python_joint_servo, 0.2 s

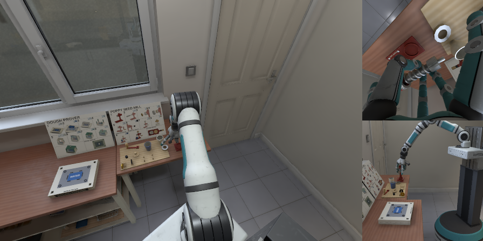R joints 29 56 87 0 21 -6, 638 -316 866, 24 -13 -96, 89 -36 27, 23, tips 0 -18 143, 110 -35 131, 11 17 152, -11 17 152, -110 -35 131. Torso joints 778. Base. Camera 9 132 1731, 58 -47 -67, -63 -78 0
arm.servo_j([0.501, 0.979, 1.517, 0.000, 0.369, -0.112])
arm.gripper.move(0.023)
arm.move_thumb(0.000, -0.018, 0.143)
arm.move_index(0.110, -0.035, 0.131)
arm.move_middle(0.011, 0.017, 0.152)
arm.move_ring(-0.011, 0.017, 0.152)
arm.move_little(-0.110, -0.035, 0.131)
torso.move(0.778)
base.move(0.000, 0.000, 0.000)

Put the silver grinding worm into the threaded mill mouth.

arm.servo_j([0.502, 0.979, 1.517, -0.002, 0.370, -0.110])
arm.gripper.move(0.009)
arm.move_thumb(0.000, -0.007, 0.137)
arm.move_index(0.111, -0.036, 0.129)
arm.move_middle(0.007, 0.008, 0.148)
arm.move_ring(-0.007, 0.009, 0.148)
arm.move_little(-0.111, -0.036, 0.129)
